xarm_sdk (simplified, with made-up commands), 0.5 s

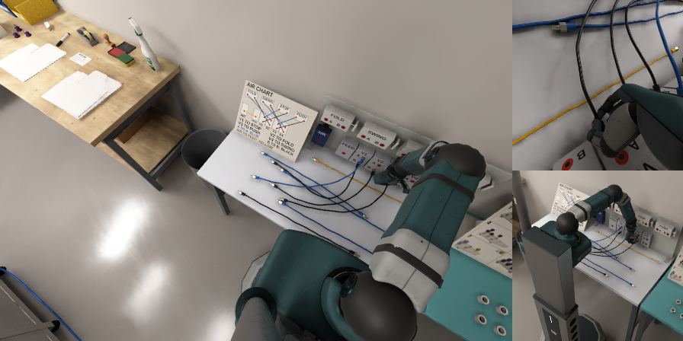R 646 -130 906, 37 -60 -71, -10 74 -67, 0, tips 19 38 105, 19 55 108, 7 45 63. Base. Camera -4 204 1846, 38 22 -90, 50 -86 0
arm.set_servo_cartesian([646.0, -130.0, 905.7, -136.7, 12.0, -161.1])
arm.set_gripper_position(0)
arm.move_thumb(18.5, 38.5, 104.5)
arm.move_index(18.7, 54.6, 108.3)
arm.move_middle(6.7, 44.7, 62.7)
base.move(0.0, 0.0, 0.0)

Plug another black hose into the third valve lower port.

arm.set_servo_cartesian([579.6, -128.7, 914.9, -137.2, 14.0, -166.9])
arm.move_thumb(19.5, 51.0, 98.0)
arm.move_index(21.7, 39.2, 98.6)
arm.move_middle(6.7, 44.8, 62.7)
